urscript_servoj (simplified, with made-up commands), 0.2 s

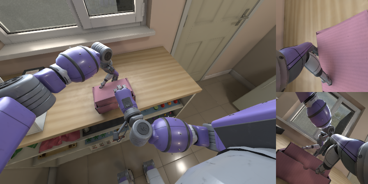R joints 26 30 -66 129 -58 -69 74, 399 -19 991, 75 8 -66, 66 7 75, 45, tips 8 -1 124, 22 58 124, 5 59 126, -13 60 123. L joints 86 8 -82 59 63 -78 -9, 542 27 921, -15 52 -84, -49 70 52, 96, tips 16 12 123, 21 -102 125, 4 -102 125, -12 -103 122. Torso joints 505. Base. Head -18 54. Camera 110 -24 1390, 56 -18 -81, -31 -95 0
right: servoj([0.4463, 0.5294, -1.1575, 2.2443, -1.0151, -1.2083, 1.2935])
right: rq_move(137)
right: set_thumb([0.008, -0.001, 0.124])
right: set_index([0.022, 0.058, 0.124])
right: set_middle([0.005, 0.059, 0.126])
right: set_ring([-0.013, 0.060, 0.123])
left: servoj([1.4985, 0.1436, -1.4278, 1.0293, 1.0982, -1.3598, -0.1641])
left: rq_move(0)
left: set_thumb([0.016, 0.012, 0.123])
left: set_index([0.021, -0.102, 0.125])
left: set_middle([0.004, -0.102, 0.125])
left: set_ring([-0.012, -0.103, 0.122])
set_torso([0.505])
set_base([0.000, 0.000, 0.0000])
set_head([-0.3140, 0.9449])

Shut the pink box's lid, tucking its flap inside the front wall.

right: servoj([0.4864, 0.5075, -1.1200, 2.2170, -0.9072, -1.1996, 1.2531])
right: rq_move(133)
right: set_thumb([0.008, -0.003, 0.124])
right: set_index([0.021, 0.058, 0.124])
right: set_middle([0.005, 0.060, 0.126])
right: set_ring([-0.013, 0.059, 0.123])
left: servoj([1.4900, 0.1627, -1.4290, 1.0452, 1.0936, -1.3467, -0.1691])
left: set_thumb([0.015, 0.010, 0.124])
left: set_index([0.021, -0.105, 0.125])
left: set_middle([0.004, -0.103, 0.125])
